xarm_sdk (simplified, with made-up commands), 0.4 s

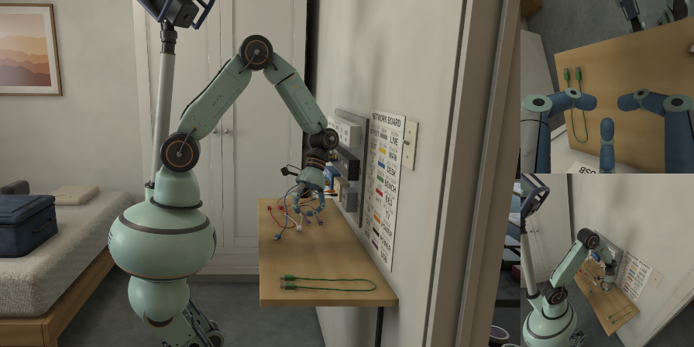R 323 -154 943, -41 -27 -87, 73 48 -49, 28, tips 0 -23 133, 19 11 132, -19 11 133. Base. Camera -144 -1226 1344, 29 93 -23, 96 -30 1
arm.set_servo_cartesian([322.9, -153.6, 942.8, -150.8, -0.2, 123.2])
arm.set_gripper_position(170)
arm.move_thumb(0.0, -22.6, 132.7)
arm.move_index(19.2, 11.1, 132.2)
arm.move_middle(-18.9, 10.9, 132.6)
base.move(0.0, 0.0, 0.0)

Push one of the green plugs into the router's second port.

arm.set_servo_cartesian([285.9, -227.5, 898.5, -149.6, -0.5, 94.1])
arm.set_gripper_position(169)
arm.move_thumb(0.0, -21.9, 132.7)
arm.move_index(19.2, 11.0, 132.3)
arm.move_middle(-19.2, 11.1, 132.8)
base.move(0.1, 0.0, 0.0)
